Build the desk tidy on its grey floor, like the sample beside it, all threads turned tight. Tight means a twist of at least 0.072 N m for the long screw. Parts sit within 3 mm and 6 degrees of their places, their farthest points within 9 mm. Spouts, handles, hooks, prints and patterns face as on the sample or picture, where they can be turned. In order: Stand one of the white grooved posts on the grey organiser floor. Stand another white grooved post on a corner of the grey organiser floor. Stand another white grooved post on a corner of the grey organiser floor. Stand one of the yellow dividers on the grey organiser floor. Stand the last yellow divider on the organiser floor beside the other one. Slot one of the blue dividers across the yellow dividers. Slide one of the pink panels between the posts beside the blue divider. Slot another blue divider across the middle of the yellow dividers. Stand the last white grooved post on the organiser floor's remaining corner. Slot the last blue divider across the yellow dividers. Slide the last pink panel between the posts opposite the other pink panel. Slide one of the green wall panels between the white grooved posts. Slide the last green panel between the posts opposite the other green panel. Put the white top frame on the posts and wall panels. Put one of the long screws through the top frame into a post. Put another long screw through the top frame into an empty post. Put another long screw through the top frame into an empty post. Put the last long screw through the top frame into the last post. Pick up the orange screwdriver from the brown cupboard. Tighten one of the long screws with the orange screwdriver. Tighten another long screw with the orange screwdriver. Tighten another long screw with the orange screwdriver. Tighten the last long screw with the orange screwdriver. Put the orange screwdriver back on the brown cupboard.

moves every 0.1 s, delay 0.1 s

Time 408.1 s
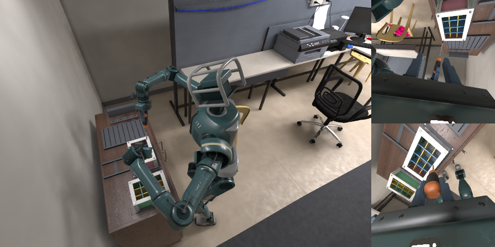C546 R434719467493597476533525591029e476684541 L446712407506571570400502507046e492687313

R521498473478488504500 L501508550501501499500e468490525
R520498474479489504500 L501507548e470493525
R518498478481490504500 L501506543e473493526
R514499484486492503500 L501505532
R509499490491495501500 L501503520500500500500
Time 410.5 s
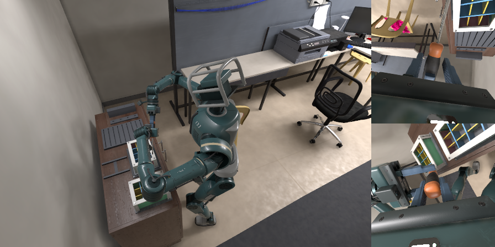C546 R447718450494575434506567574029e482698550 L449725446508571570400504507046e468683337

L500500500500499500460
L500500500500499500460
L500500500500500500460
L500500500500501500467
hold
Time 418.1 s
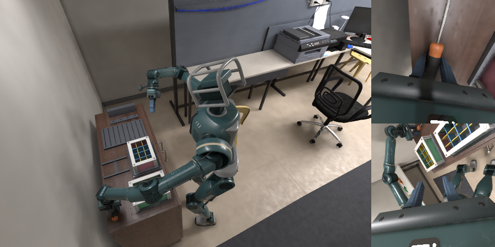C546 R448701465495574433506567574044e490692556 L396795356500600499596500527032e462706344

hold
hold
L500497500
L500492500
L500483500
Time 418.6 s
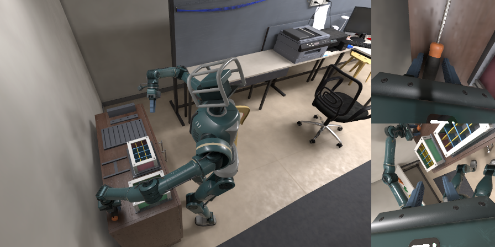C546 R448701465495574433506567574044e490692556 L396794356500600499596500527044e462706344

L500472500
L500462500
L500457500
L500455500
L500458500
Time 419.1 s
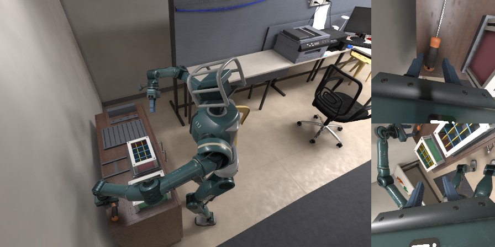C546 R448701465495574433506567574044e490692556 L396778356500600499596500527044e464696339

L500465500
L501477500
L500487500
L500495500
hold
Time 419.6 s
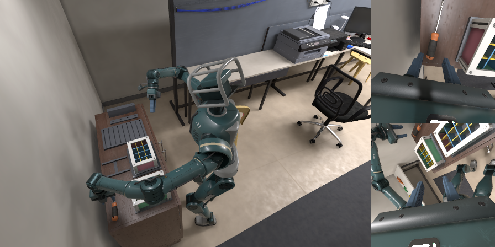C546 R448701465495574433506567574044e490692556 L397762356500600499596500527044e467688337

hold
hold
hold
hold
hold
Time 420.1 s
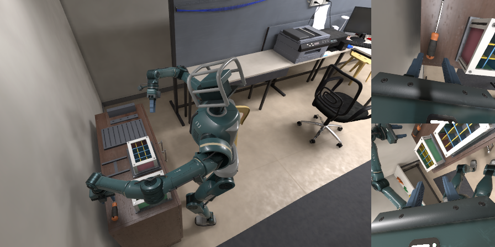C546 R448701465495574433506567574044e490692556 L397762356500600499596500527044e467688337

hold
hold
hold
hold
hold
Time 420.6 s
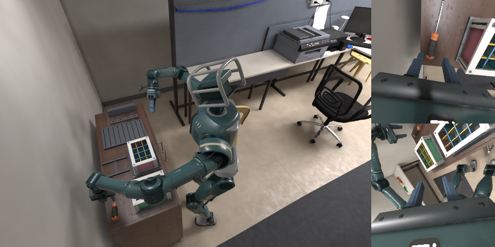C546 R448701465495574433506567574044e490692556 L397762356500600499596500527044e466688337

done
